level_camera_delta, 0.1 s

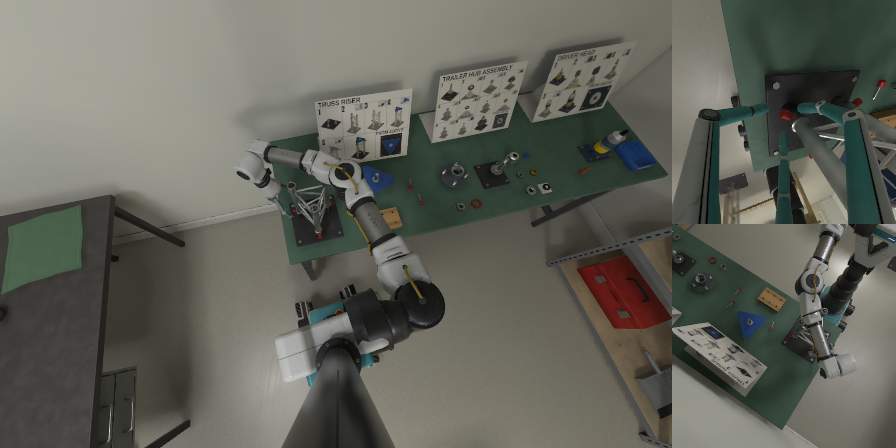R -190 1006 458, 37 92 -11, 88 -39 -26, 49, tips 0 -32 200, 26 15 200, -27 15 200. Base. Camera 1867, 0 93 36, 100 0 0

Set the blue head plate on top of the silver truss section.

R483500504501500500499t500502500i500500500m500500500 B500500500
